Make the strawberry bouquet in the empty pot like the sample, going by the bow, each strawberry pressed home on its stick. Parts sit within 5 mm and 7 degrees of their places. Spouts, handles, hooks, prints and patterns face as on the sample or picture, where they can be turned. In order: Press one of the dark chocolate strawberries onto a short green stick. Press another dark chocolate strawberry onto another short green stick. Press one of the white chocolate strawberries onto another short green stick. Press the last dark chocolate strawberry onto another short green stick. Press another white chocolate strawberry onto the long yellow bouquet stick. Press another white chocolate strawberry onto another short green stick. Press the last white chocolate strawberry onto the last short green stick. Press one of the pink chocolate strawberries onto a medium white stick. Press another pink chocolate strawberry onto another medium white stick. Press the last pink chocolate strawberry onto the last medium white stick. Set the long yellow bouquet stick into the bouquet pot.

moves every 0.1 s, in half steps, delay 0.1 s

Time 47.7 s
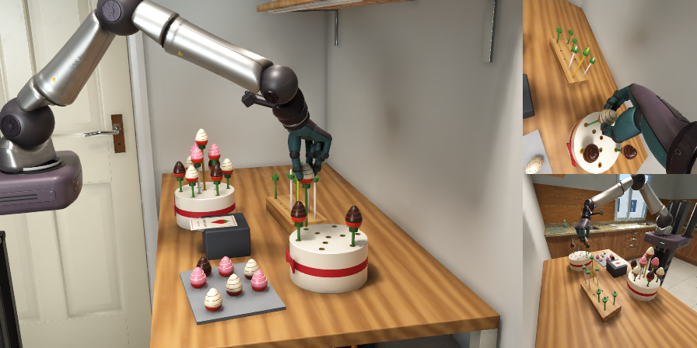C515 R521580543500600500563500578026t514526624i523567625m506568625r490543556l478542551e428491536

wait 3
R498498503
hold
Rt503515496
hold
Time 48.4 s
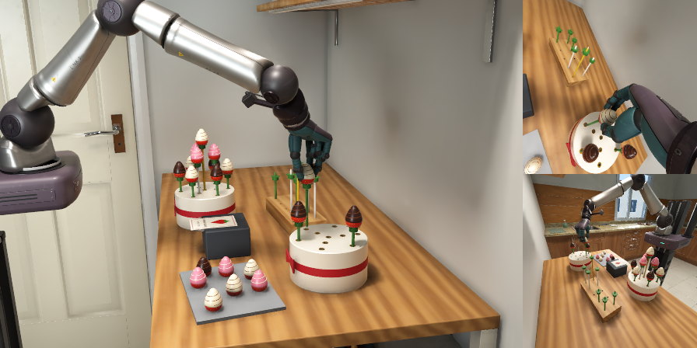C515 R521580543500600500563500578026t514526624i523567625m506568625r490543556l478542551e428491536

hold
hold
hold
R497500501
R496502502
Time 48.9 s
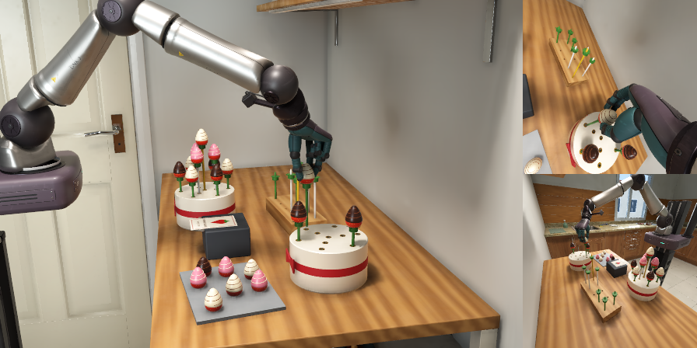C515 R521580543500600500563500578026t516526624i523567625m506568625r490543556l478542551e428491536

R496506502t500515496
R496510502
R496514502
R497514501
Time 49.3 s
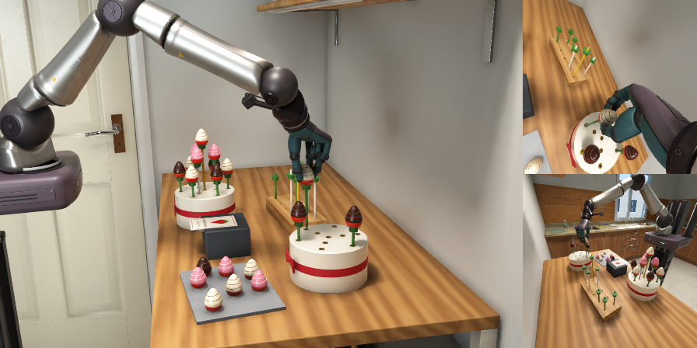C515 R521581544500600500563500578026t515526624i523567625m506568625r490543556l478542551e428491536

R496514499
R496512499
hold
hold
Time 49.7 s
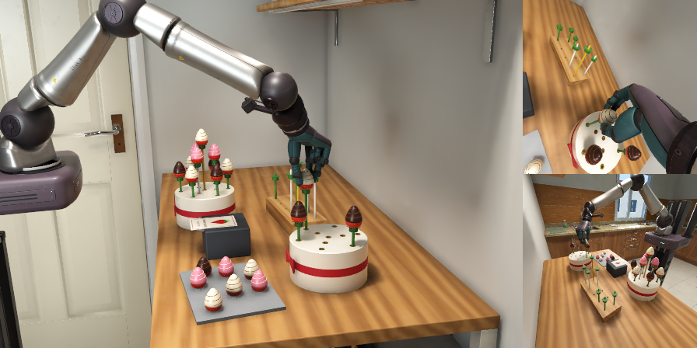C515 R520583544500600500563500578026t515526624i523567625m506568625r490543556l478542551e429492536

hold
hold
R498520499
R498540499
R498558499
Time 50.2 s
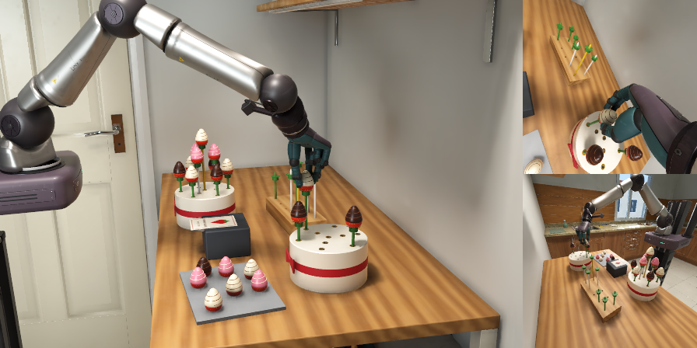C515 R520585544500600500563500578026t515526624i523567625m506568625r490543556l478542551e429492536

R498560499
R498552499
R498538499t500511498i500495499m500494498
R497524501t500504499i500498499m500498499
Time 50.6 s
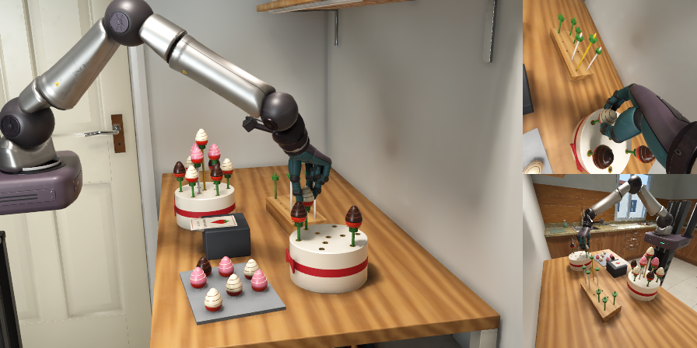C515 R520594543500600500563500578026t515526624i523567625m506568625r490543556l478542551e432496534

R497514501t500499500i500501500m500501500
R497508501t500497500i499504500m500503500
Rt500495500i500505500m500505500
Rt500492500i500509500m500508500r500498504l501498502
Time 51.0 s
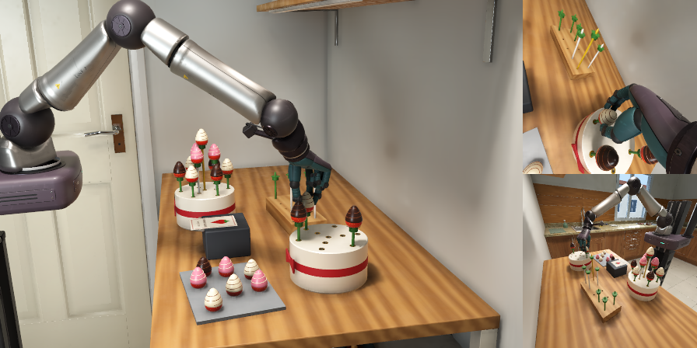C515 R520596543500600500563500578030t515524624i524568625m506570625r490543556l478542551e433497533

Rt500494500m500506500l501497503
Ri500504500m500503500r500498507l501498506
Rr500500504l500499505
R497494501r500500503
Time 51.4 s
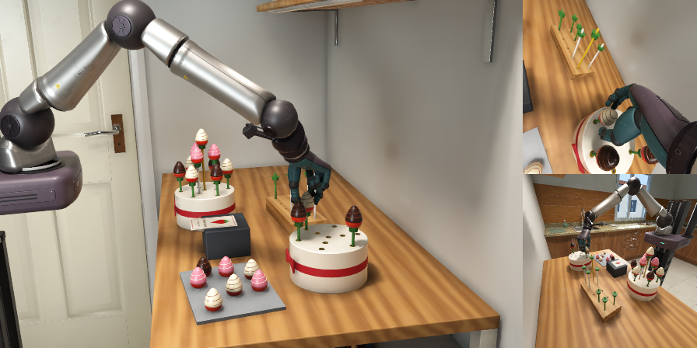C515 R520597543500600500563500578045t514517624i524577625m506577625r490541560l479539555e433498533

R494472498r500500502l500500502
R485448497r500500502e480470513
R461424491r500500502l500500502
R431416488
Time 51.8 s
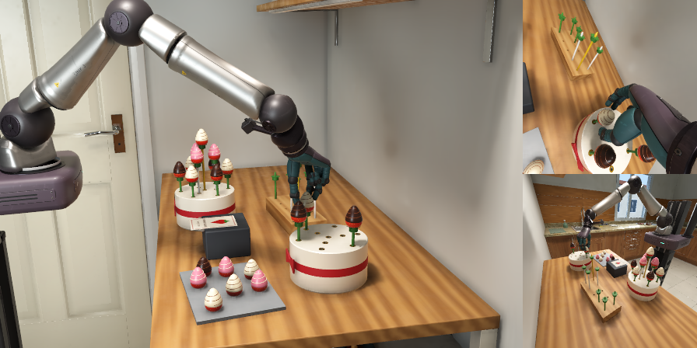C515 R519593543500600500563500578045t514517624i524577625m506577625r490541564l479539559e432496534

R401434480r500499501
R375462475
R363496472
R360518473
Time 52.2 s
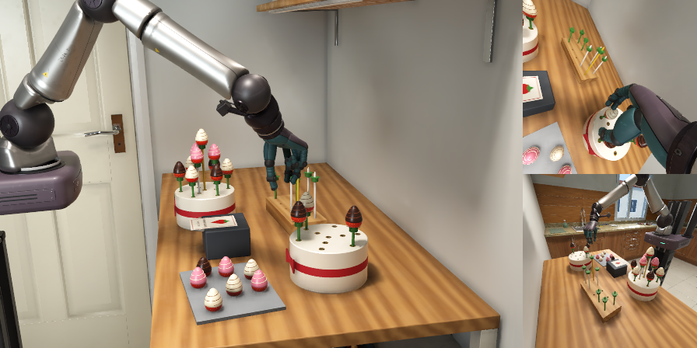C515 R507583541500600500563500578045t514517624i524577625m506577625r490540566l478539560e421484534

R360538473
R363550475e447470482
R368564476
R377576477
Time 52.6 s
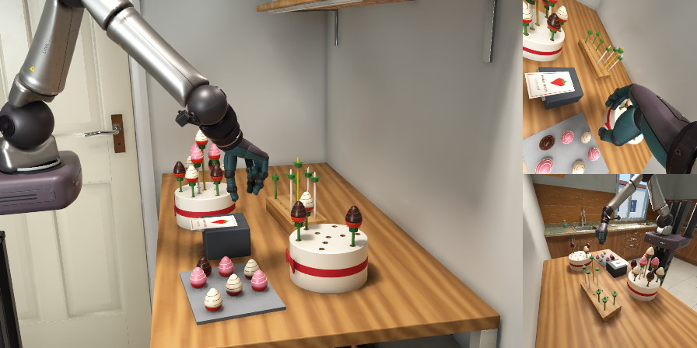C515 R484589536500600500563500578045t514517624i524577625m506577625r490540566l478539560e409477531

R390592478
R404604482
R426610485
R446608491
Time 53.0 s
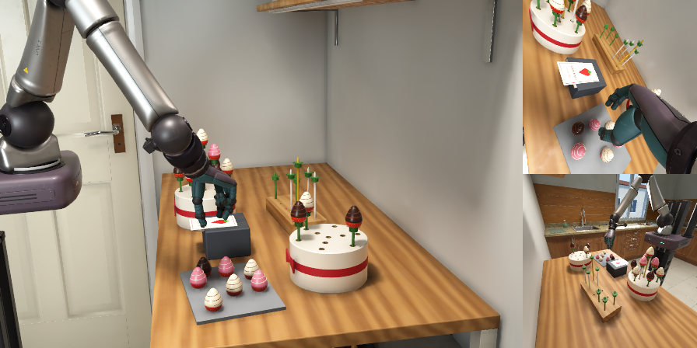C515 R467603533500600500563500578045t514517624i524577625m506577625r490540566l478539560e406477525

R467590495
R482568498
R491542499
hold
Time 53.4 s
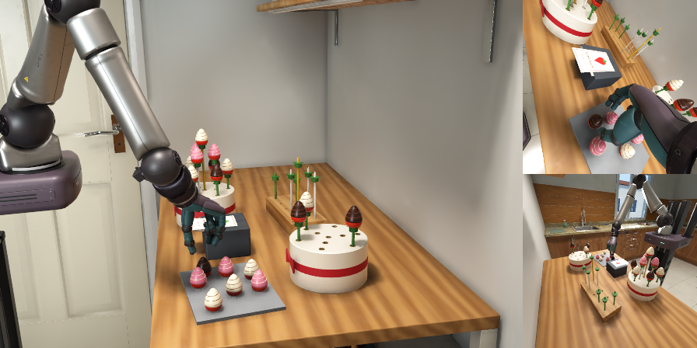C515 R462616532500600500563500578045t514517624i524577625m506577625r490540566l478539560e411485515

hold
hold
hold
R497528501e515522488
R496556502
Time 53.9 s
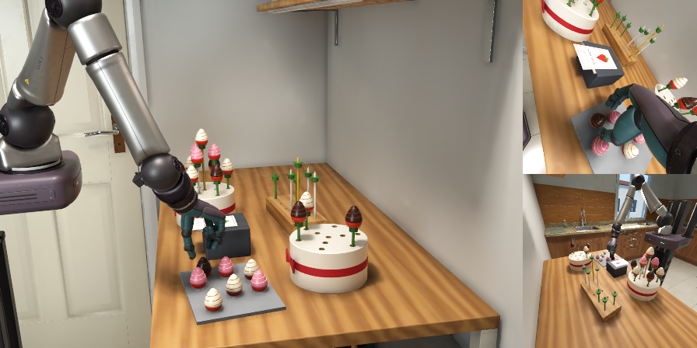C515 R462619532500600500563500578045t514517624i524577625m506577625r490540566l478539560e412487513

R496566502
R497556501t501506500i500495500m500495500
R497536501t501512500i500488500m500489500
R497520501m500488500
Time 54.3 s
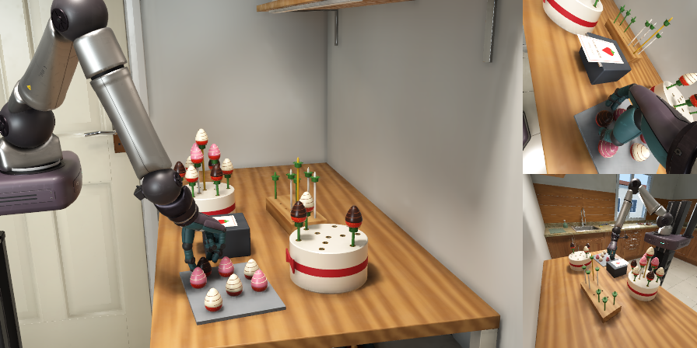C515 R462627532500600500563500578043t515518624i524576625m506576625r490540566l478539560e415494509

Rt500500501i500499500m500499500
Rt500504499i500500499m500500499l501500499
Rt501511497i499497499m500497498r500500497l501500497
Rt501516496i499493499m500493498
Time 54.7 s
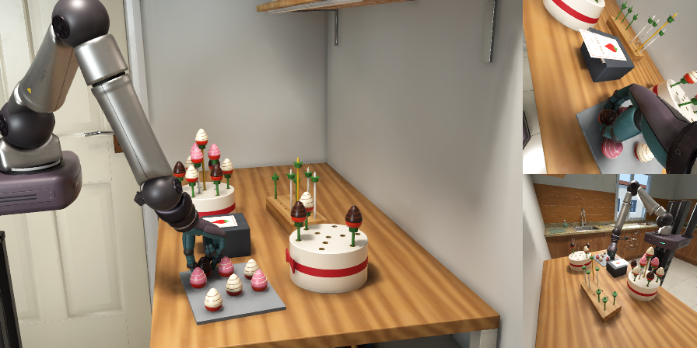C515 R462630532500600500563500578031t515524625i524569625m506570625r490540566l479539560e416496507

Ri499493498r500500497l501500497
Rt501515496i499492498m499491498r500500497l501501497
Ri499492498
Rt501510498i499495499m500494499r500500497l500500498
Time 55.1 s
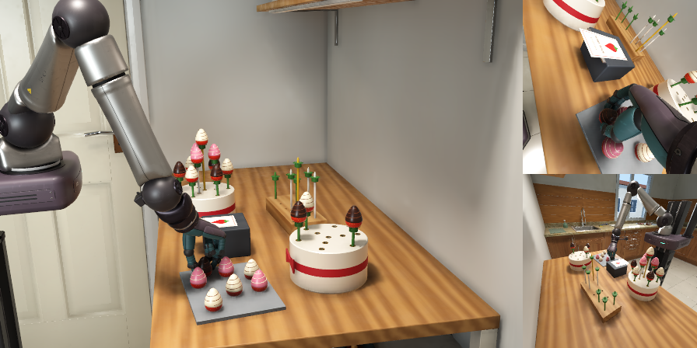C515 R462630532500600500563500578027t515526624i524567625m506569625r490540562l479539556e416496507

R497496501r500500497l500500498
R499474502l500500498
R500448507500502500500r500501498l500501498
R506414523
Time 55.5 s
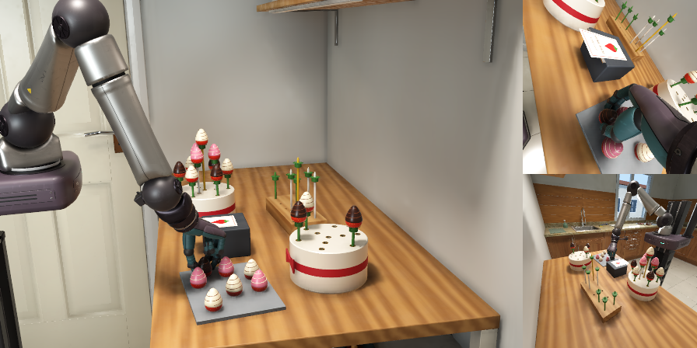C515 R462629532500600500563500578028t515525624i523567625m506569625r491540558l479540553e416495507

R512392544500504500500
R523388567i500495499r499501499l500501499
R531396592500504500500
R539414609500504500500
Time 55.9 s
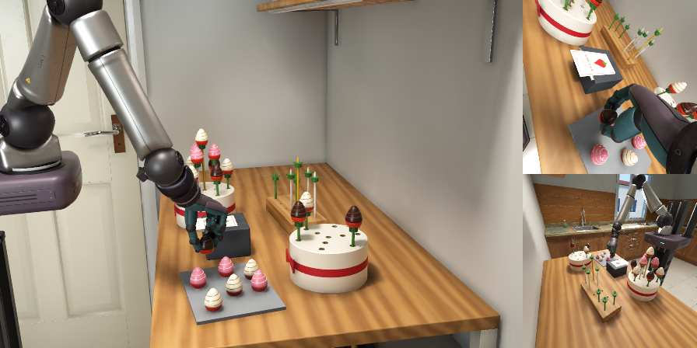C515 R464615537500600500564500577028t515525624i523567625m507569625r490541557l479541552e411484517

R544430622500504500500r500502499l500501499e492460585
R549448630500504500500e505474580
R554460633501504498500e514486576
R555470634501504498500e523496570
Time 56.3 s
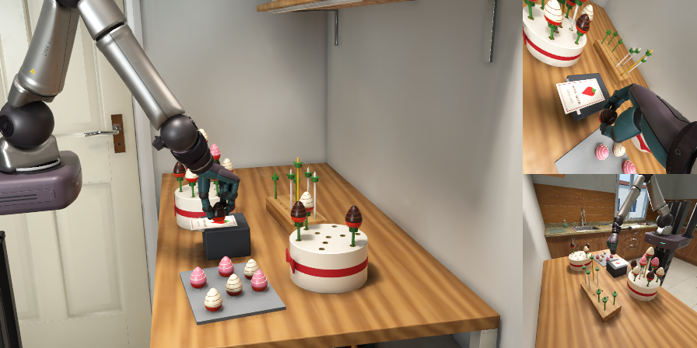C515 R471603555500600500565500576028t515525624i524567625m507569625r490543556l478542551e409477531

R560478635501504498500e529504569
R563484634501504498500
R565490634500504500500
R568492633500506500500
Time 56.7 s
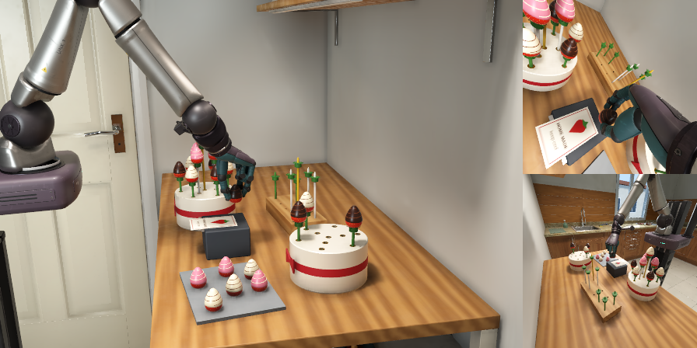C515 R480599575500600500567500574028t515525624i524567625m507569625r490543556l478542551e413477542

R572494631
R576496629501504498500t501512497m499494498
R578498625501504498500t501513497m499493498
R581498625501504498500t501514496i499494498m500492497
